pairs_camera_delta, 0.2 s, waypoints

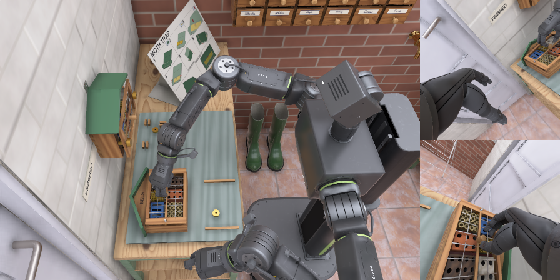R -148 166 1109, -2 58 82, -39 75 -54, 20, tips 13 23 105, 20 56 105, 5 56 106, -8 34 55, -18 33 48. L -2 301 801, 0 56 83, 100 1 0, 74, tips 13 3 105, 20 -82 106, 5 -85 106, -8 -34 55, -18 -33 49. Base. Camera 1953, 1 -56 -83

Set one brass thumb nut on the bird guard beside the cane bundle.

R: position x=+17 y=-53 z=-11 rotation rx=+0.0 ry=+0.0 rz=+0.3 grip=+1 thumb thumb_x=+0 thumb_y=+0 thumb_z=+0 index index_x=+0 index_y=+0 index_z=+0 middle middle_x=+0 middle_y=+0 middle_z=+0 ring ring_x=+0 ring_y=+0 ring_z=+0 little little_x=+0 little_y=+0 little_z=+0 | L: position x=+4 y=-10 z=+64 rotation rx=+0.2 ry=+4.0 rz=+6.7 grip=-13 thumb thumb_x=+0 thumb_y=-13 thumb_z=+1 index index_x=+0 index_y=+5 index_z=+0 middle middle_x=+0 middle_y=+6 middle_z=+0 ring ring_x=+0 ring_y=+0 ring_z=-1 little little_x=+0 little_y=+0 little_z=+0 | base forward=+0 left=+0 turn_left=+0.0
